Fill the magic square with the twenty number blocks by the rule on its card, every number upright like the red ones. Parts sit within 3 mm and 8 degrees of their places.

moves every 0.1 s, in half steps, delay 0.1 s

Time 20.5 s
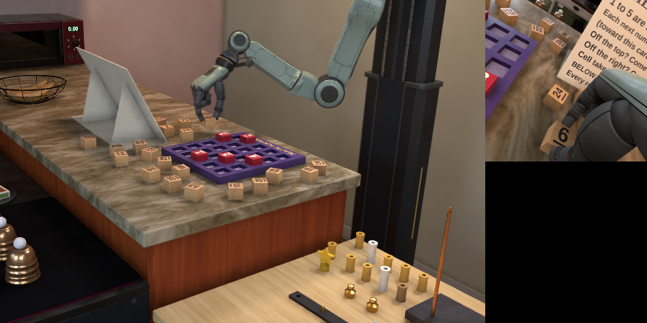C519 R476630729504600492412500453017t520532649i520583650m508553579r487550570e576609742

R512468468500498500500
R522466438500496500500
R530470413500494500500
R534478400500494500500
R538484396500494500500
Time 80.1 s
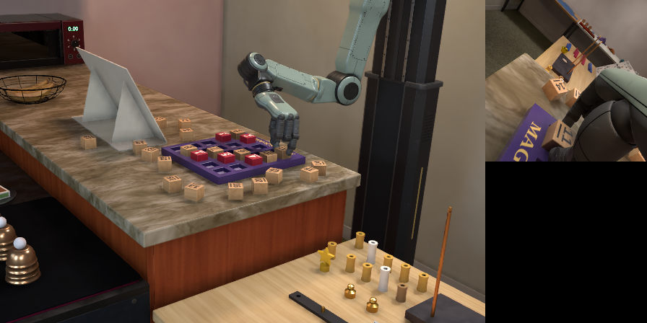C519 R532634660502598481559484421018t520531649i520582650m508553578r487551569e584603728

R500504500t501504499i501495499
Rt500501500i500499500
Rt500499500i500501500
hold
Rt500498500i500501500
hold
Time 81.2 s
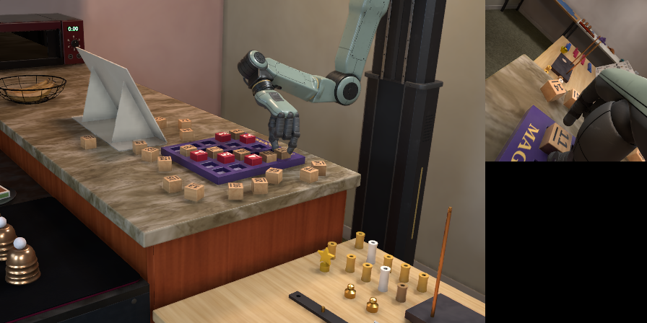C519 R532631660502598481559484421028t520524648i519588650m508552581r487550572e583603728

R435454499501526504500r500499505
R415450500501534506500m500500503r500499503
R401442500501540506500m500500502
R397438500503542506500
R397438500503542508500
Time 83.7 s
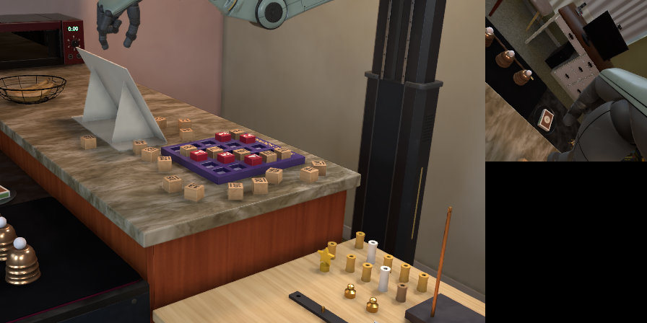C519 R415562660484596524420501440026t520524648i520588650m508552589r487549579e518542699

hold
R500504500
R500510500e500512500
R500518500e500520500
R500526500e500528500
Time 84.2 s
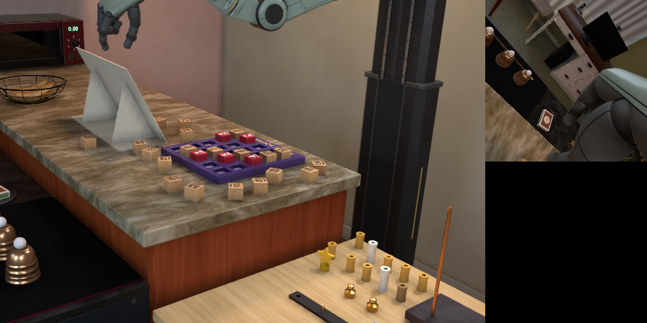C519 R416564660483596524420501440026t520524648i520588650m508552589r487549579e518544699

R500534500e500536500
R500544500e500544500
R500550500e502548500
R500554500e502550502
R500548500e502546502
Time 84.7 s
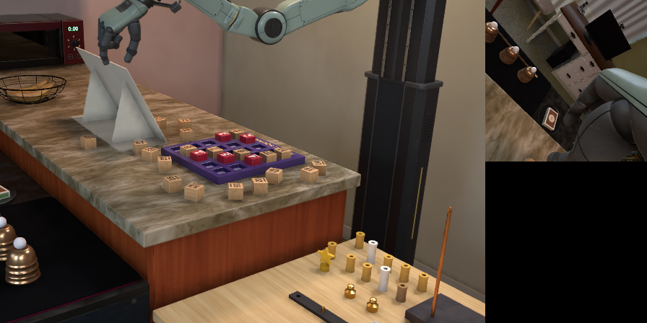C519 R415576660483596524420501440026t520524648i520588650m508552589r487549579e518556700

R500542500e500542500
R500542500e500544500
R502544500e500544500
R500540500e500542500
R500540500e500542500
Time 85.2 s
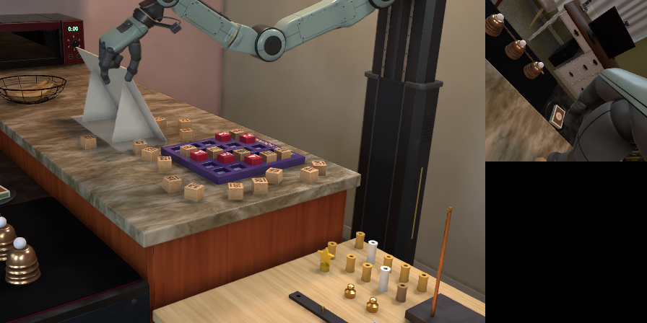C519 R416588660483596524420501440026t520524648i520588650m508552589r487549579e518568700

R500544500e500544500
R500544500e500544500
R500544500e500544500
R500544500e500544500
R500544500e500544500
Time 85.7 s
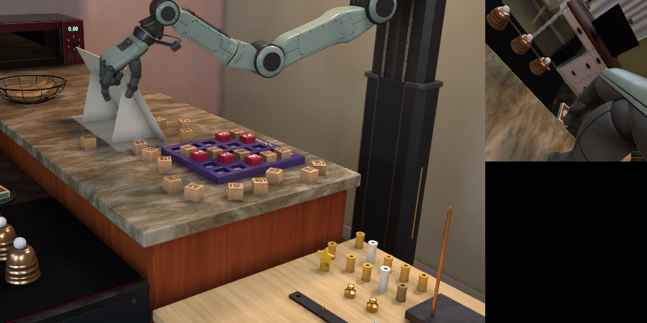C519 R415600660483596524420501440026t520524648i520588650m508552589r487549579e518580700

R500542500e500544500
R500542500e500544500
R502544500e500544500
R502542500e500542500
R500540500e500540500
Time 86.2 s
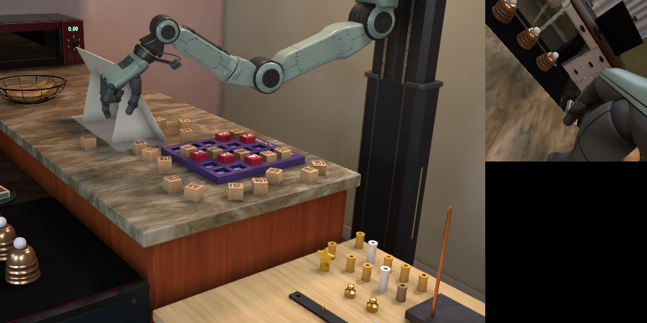C519 R416611660483596524420501440026t520524648i520588650m508552589r487549579e518590700

R500538500e500540500
R500540500e500542500
R500544500e500544500
R500544500e500544500
R500538500e500540500
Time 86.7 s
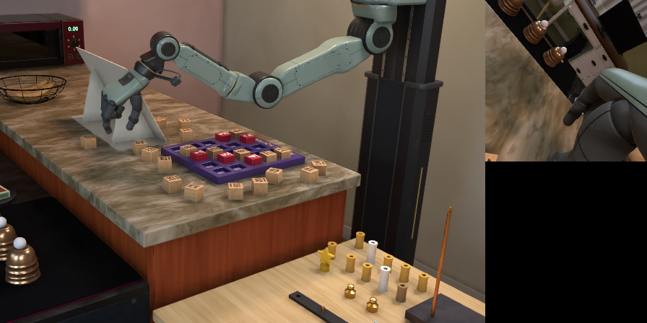C519 R416624660483596524420501440026t520524648i520588650m508552589r487549579e518604700

R500530500e498536500
R500520500e498526500
R500512500e500516500
hold
hold
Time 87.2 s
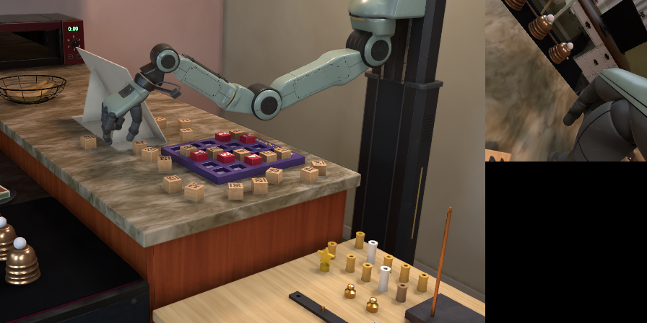C519 R415630660483596524420501440026t520524648i520588650m508552589r487549579e518610699

hold
hold
R486502504505500503500
R469502508511500507500
R450502515518500510500
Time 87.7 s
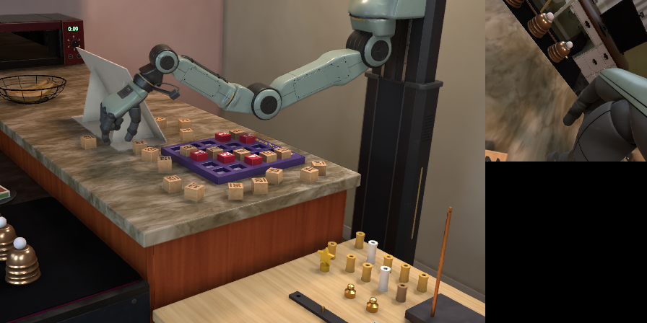C519 R412630661481594528420502440026t520524648i520588650m508552589r487549579e517607699

R436502521524500515500
R435502525527500518500
R443504528527500520500
R448504534529500520500
R451506539531500520500
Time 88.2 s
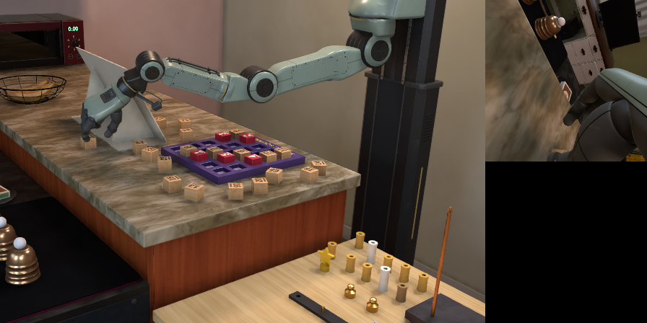C519 R395630669468581550419504441026t520524648i520588650m508552589r487549579e513593697

R459508552538500523500
R470516559539498521500
R484522547530498514500
R492516529519498509500
R498508512
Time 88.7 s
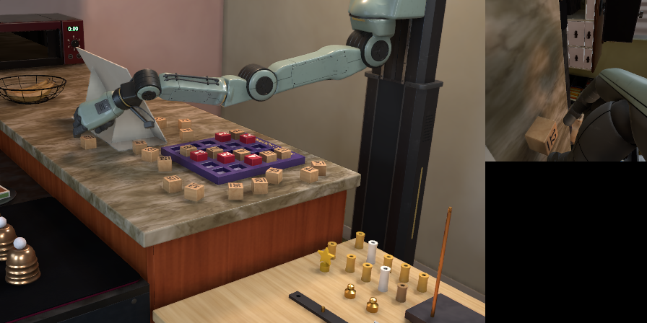C519 R388633682457558569419509442026t520524648i520588650m508552589r487549579e514596697

hold
hold
hold
R500520500t500502500i500497500
R500534500t500504500i500495500
R500528500t500504500i500495500
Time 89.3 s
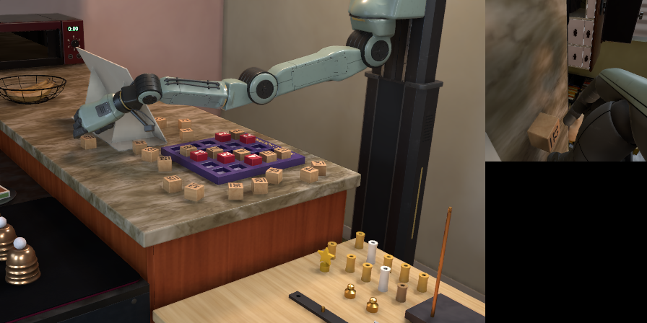C519 R388635683457558569419509442026t520525648i520588650m508552589r487549579e514597698

R498510500500502502500t500504500i501495500
Rt500504500i501495500
R502500500500500500500i501495500
Rt500501500i500498500
R500500500t500504499i500495499m500500498r500500498
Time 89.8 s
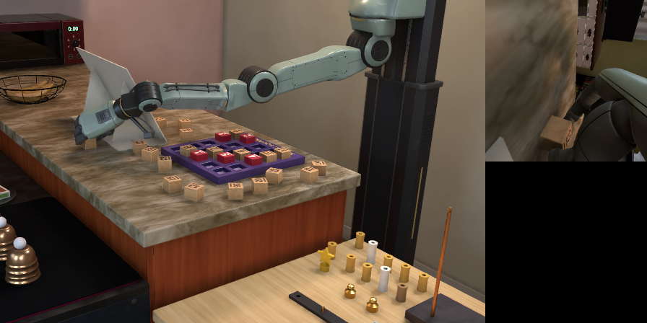C519 R388638683457557570418508443019t520529649i521582651m508552589r487549579e514596697

Rt500505499i500494498m500500496r500500496
R500498500t500508498i500492498
R500492500t500507499m500500496r500500496
R500484500m500500496r500500497
R500472500i501493499m500500496r500500497
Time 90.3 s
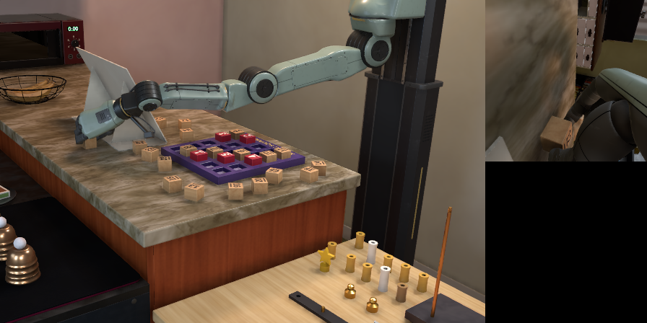C519 R388637683457557570418508443018t520530648i520581650m508552584r487549575e514596697

R500466500m500500496r500501497
R500474500
Rm500501497r500501497
hold
hold
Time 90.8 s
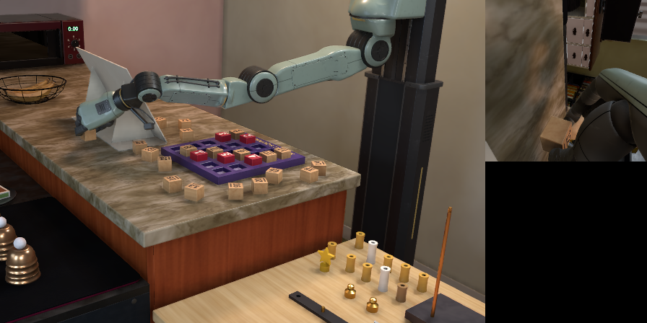C519 R388632683457557570418508443018t519530649i520581650m508553579r487550570e514596697

R507496481500494500500
R518494457500484500500
R530492429500474500500
R536490410500468500500
R531490419500472500500
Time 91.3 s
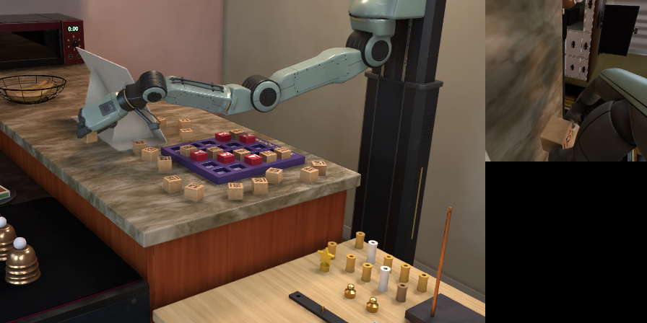C519 R392631671447557563427508432018t519530649i520581650m508553578r487550569e519607695

R522494444500482500500
R511496474500490500500
hold
hold
hold
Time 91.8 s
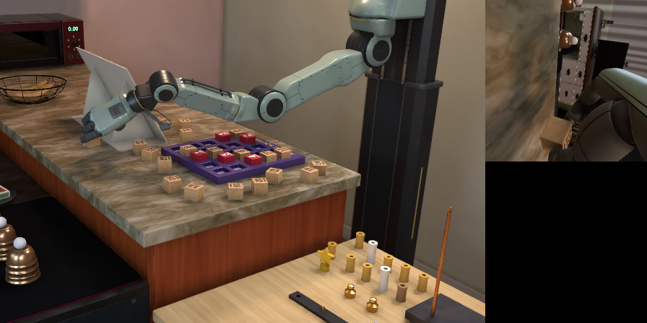C519 R396629661440557556437509423018t519530649i520581650m508553578r487550569e521610693

hold
hold
hold
R500498500
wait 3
R500498500
R500492500e500492500
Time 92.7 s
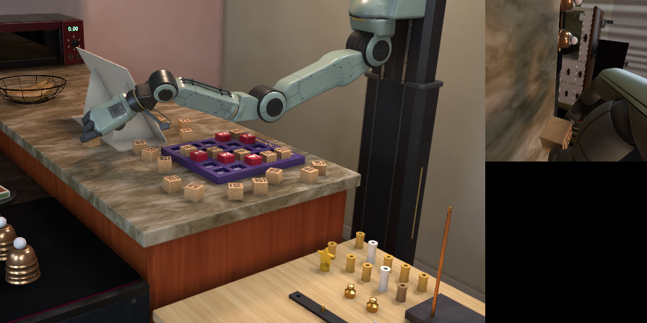C519 R396629661440557556436509423018t519530649i520581650m508553578r487550569e521609693

R500484500e500484500
R500474500e502474500
R502466500e502466500
R502458500e502460500
R500454500e500458500
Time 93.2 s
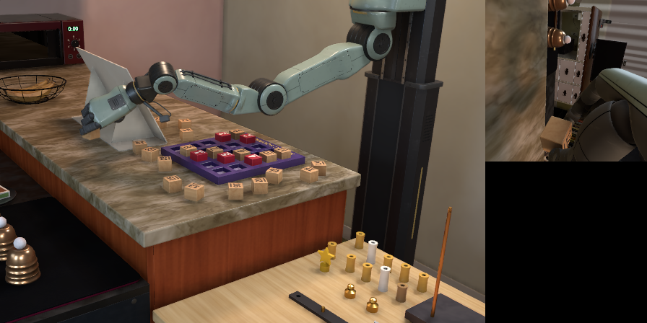C519 R396621660440557556436508423018t519530649i520581650m508553578r487550569e521602693

R500452500e498458500
R500456500e500460500
R500460500e500462500
R500464500e500464500
R500466500e500466500
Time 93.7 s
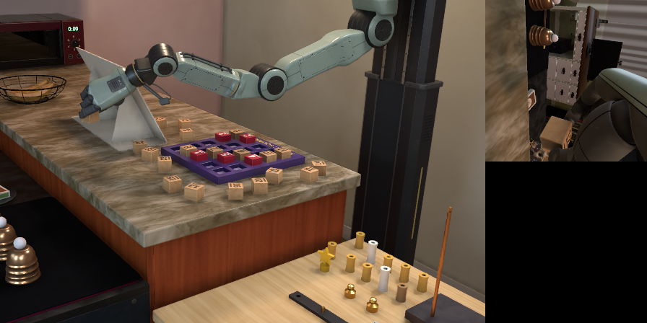C519 R396609660440557556436509423018t519530649i520581650m508553578r487550569e520591693

R500466500e500466500
R500464500e500466500
R500466500e500466500
R500466500t502507499r500501500e502466500
R500466500e502466500
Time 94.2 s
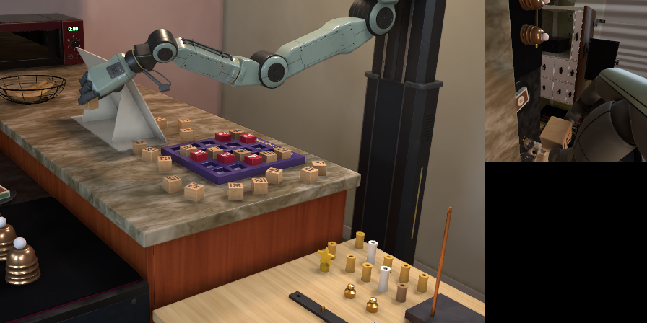C519 R396601660440557556436509423018t519530649i520581650m508553578r487550569e520583693

R502466500e502466500
R502464500e502464500
R500458500e500460500
R500462502e500462500
R500462502e500462500
